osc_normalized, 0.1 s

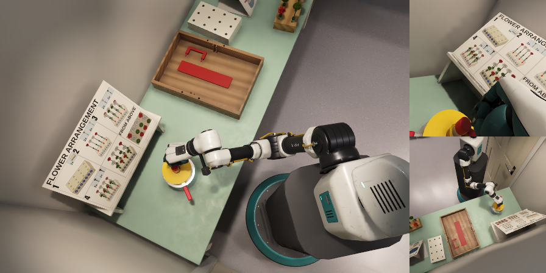R 536 -289 242, 33 6 -94, 94 -10 33, 0, tips 23 46 82, 17 51 126, 6 44 75, -10 40 67, -23 38 63. Base. Camera 346 8 1436, 3 -30 -95, -97 20 -10

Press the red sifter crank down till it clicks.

[0.004, 0.001, -0.032, 0.000, 0.000, 0.000, 1.00, 0.000, 0.000, 0.000, 0.003, -0.006, -0.002, 0.000, 0.000, 0.000, 0.000, 0.000, 0.000, 0.000, 0.000, 0.000, 0.000, 0.000, 0.000]
